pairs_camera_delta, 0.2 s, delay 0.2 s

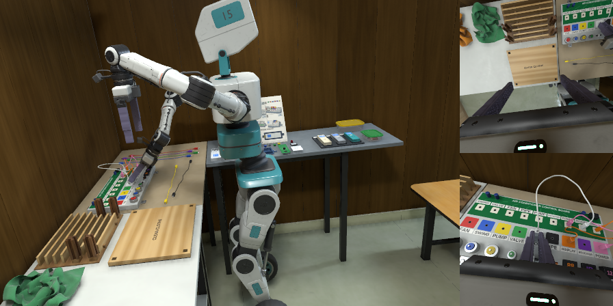R -484 128 1654, -62 76 20, -10 -33 94, 11. L -327 -68 1144, 10 93 34, -5 -34 94, 128. Base. Camera 1481, -10 -93 -34

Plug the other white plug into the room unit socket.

R: position x=+6 y=+19 z=+11 rotation rx=+0.5 ry=+0.9 rz=-2.5 grip=-5 | L: position x=-2 y=+1 z=+0 rotation rx=+0.0 ry=+0.0 rz=-0.1 | base forward=+0 left=+0 turn_left=+0.0
